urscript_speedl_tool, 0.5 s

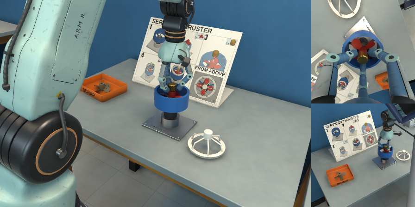R 61 368 745, 0 100 1, -98 0 21, 32, tips 0 -24 146, 21 12 147, -21 12 146. Base. Camera 521, 1 51 86, 100 -2 0

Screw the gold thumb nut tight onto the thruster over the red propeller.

speedl(in_tool([0.000, 0.000, 0.000, -0.01, 0.01, -1.83]), a=5)
rq_move(197)
set_thumb([0.000, 0.000, 0.000])
set_index([0.000, 0.000, 0.000])
set_middle([0.000, 0.000, 0.000])
set_base([0.000, 0.000, 0.000])
